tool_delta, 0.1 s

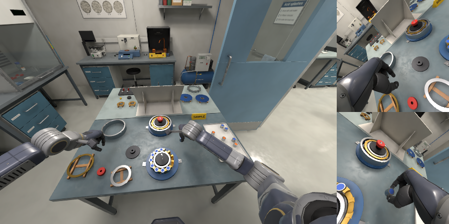R 83 581 424, 0 100 0, -4 0 100, 10, tips 15 29 124, 15 62 126, 6 45 63, -10 42 56, -22 42 51. L -342 509 318, 0 100 0, -9 0 -100, 6, tips 15 -32 125, 16 -62 125, 6 -44 74, -10 -40 66, -22 -39 60. Base. Camera 682, 0 66 76, 100 0 0

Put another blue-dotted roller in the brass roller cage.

R544477494500501498490t501514496i502486496m500500500r500500500l501499501 L500500500500500500499t500500499i500500500m500500500r500500499l500500500 B500500500
